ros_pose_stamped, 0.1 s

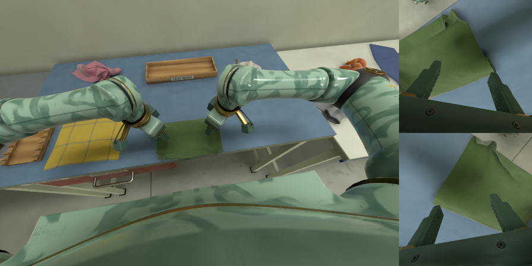R 369 -104 957, 16 11 -98, -69 73 -3, 73. L 370 104 955, 15 -11 -98, 68 73 2, 73. Base. Camera 126 -10 1365, 47 -7 -88, -15 -99 0
right_pose: {position: {x: 0.3691, y: -0.1039, z: 0.9566}, orientation: {x: -0.370, y: 0.924, z: 0.021, w: 0.093}}
right_gripper: {position: 0.0729}
left_pose: {position: {x: 0.3699, y: 0.1042, z: 0.9546}, orientation: {x: 0.365, y: 0.926, z: -0.022, w: 0.089}}
left_gripper: {position: 0.0728}
base: {forward: 0.0000, left: 0.0000, turn_left: 0.000}

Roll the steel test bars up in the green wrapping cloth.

right_pose: {position: {x: 0.3801, y: -0.1027, z: 0.9592}, orientation: {x: -0.445, y: 0.890, z: 0.029, w: 0.091}}
right_gripper: {position: 0.0759}
left_pose: {position: {x: 0.3815, y: 0.1028, z: 0.9572}, orientation: {x: 0.440, y: 0.893, z: -0.030, w: 0.083}}
left_gripper: {position: 0.0768}
